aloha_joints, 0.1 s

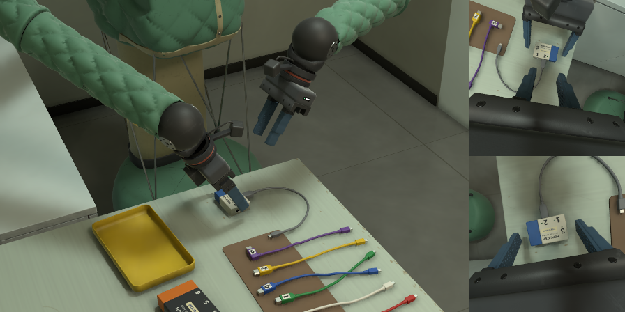R joints -63 132 46 88 137 -57 -72, 859 -339 38, 1 45 -89, 100 -3 0, 94. L joints 91 10 -84 76 -76 66 -29, 858 -249 140, -2 -54 -84, -100 3 0, 36. Torso joints 472. Camera 1950 -964 977, -71 42 -56, 53 85 -3
[1.583, 0.182, -1.464, 1.324, -1.329, 1.159, -0.501, 0.32, -1.107, 2.297, 0.806, 1.541, 2.386, -0.987, -1.258, 0.85, 0.472]

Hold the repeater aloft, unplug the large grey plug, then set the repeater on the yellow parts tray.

[1.584, 0.183, -1.464, 1.325, -1.329, 1.158, -0.500, 0.32, -1.115, 2.311, 0.783, 1.543, 2.399, -0.954, -1.271, 0.85, 0.472]
